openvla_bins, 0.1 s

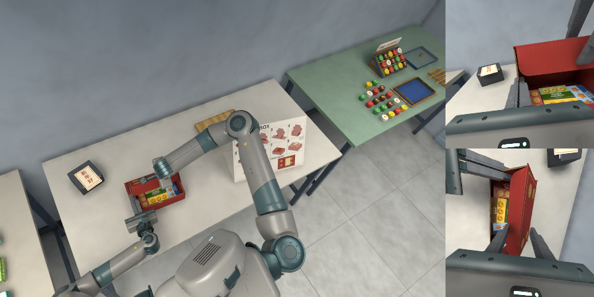R -287 134 1406, -26 23 94, -34 -93 13, 57. L -413 222 1408, -46 -63 62, 89 -32 33, 2. Base. Camera 1438, 12 -55 -83

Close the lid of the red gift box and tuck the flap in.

130 132 126 122 129 126 113 128 128 128 128 128 128 0 128 128 128
